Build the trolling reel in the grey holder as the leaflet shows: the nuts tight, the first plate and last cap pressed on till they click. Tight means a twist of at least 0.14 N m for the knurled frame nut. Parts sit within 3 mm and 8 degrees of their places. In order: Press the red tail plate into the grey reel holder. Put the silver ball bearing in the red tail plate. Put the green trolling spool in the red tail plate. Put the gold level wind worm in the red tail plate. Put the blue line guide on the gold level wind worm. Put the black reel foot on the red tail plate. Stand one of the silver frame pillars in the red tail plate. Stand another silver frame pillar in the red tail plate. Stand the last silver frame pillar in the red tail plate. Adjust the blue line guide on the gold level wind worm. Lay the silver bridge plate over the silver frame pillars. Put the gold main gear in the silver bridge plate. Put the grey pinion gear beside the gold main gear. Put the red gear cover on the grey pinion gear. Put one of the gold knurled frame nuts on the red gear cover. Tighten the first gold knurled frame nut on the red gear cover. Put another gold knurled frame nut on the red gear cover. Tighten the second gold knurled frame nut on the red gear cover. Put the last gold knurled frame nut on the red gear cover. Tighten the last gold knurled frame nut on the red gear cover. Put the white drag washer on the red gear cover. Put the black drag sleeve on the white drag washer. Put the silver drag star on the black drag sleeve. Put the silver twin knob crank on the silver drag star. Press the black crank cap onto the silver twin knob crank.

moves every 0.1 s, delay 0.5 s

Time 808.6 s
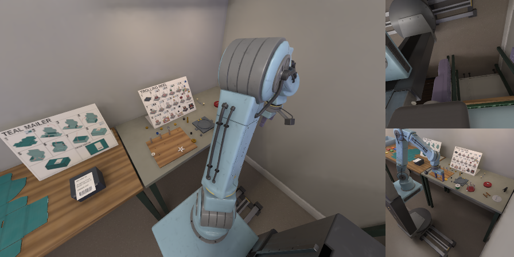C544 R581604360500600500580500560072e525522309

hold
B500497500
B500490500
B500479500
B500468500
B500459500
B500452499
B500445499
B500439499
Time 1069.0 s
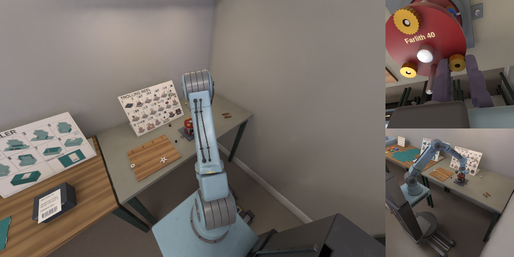C544 R504651422500600501592500540019e498553355

R504500503500557500500
R505500502500557500500
R505500501500557500500
R506500500500556500500
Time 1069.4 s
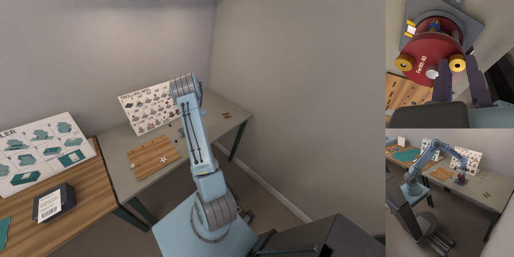C544 R504651423500600501591500458019e489557356

R506500499500557500500e479517502
R505500498500556500500e479518502
R505500497500557500500e480519502
R504500497500556500500
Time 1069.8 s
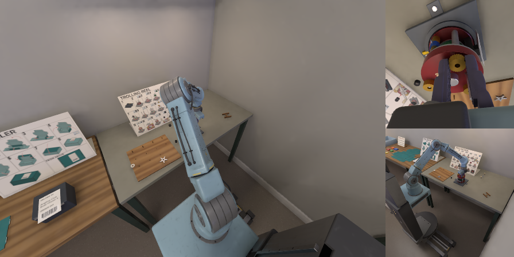C544 R506651425501600501528501404019e481562356

R504500496500557500500
R503500496500556500500
R502500495500556500500
R501500495500556500500
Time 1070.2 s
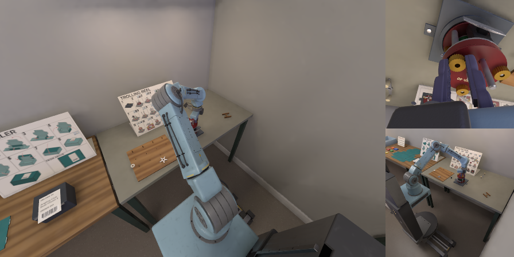C544 R508651424501600501447501415019e472570357

R500500495500558500500
R499500496500557500500
R498500496500552500500e485527500
R498500497500543500500
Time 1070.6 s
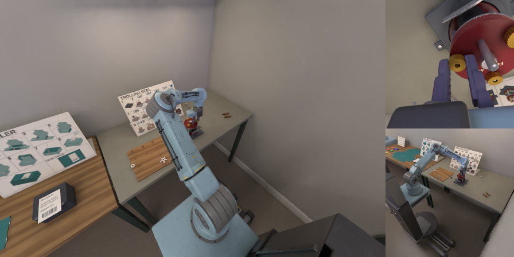C544 R509651423501600501401501484019e464578357

R499500499500528500500
R500500500500512500500
hold
hold
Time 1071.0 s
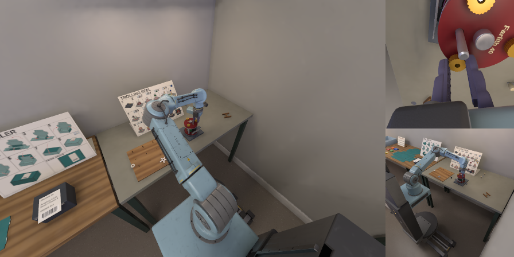C544 R508651421500600501423500564019e457589357

R500500500500500500510
R500500500500500500506
hold
hold
